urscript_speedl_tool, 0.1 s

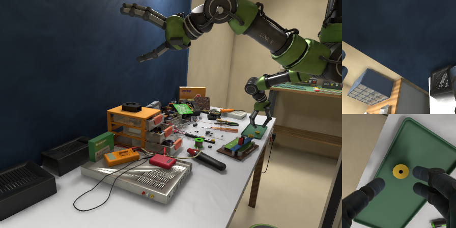R 518 416 1167, 0 100 0, -100 0 -5, 35, tips 0 -27 145, 12 25 147, -12 25 147. L -99 -20 628, -99 9 15, 15 83 53, 126, tips 0 75 145, 12 -74 147, -12 -74 147. Base. Camera 475, 1 30 95, 100 -3 0

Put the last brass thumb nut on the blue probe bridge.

speedl(in_tool([-0.001, 0.003, 0.008, 0.00, 0.00, 0.00]), a=5) # right
rq_move(184) # right
set_thumb([0.000, 0.000, 0.000]) # right
set_index([0.000, 0.000, 0.000]) # right
set_middle([0.000, 0.000, 0.000]) # right
speedl(in_tool([0.000, 0.000, 0.000, 0.00, 0.00, 0.00]), a=5) # left
rq_move(0) # left
set_thumb([0.000, 0.000, 0.000]) # left
set_index([0.000, 0.000, 0.000]) # left
set_middle([0.000, 0.000, 0.000]) # left
set_base([0.000, 0.000, 0.00])
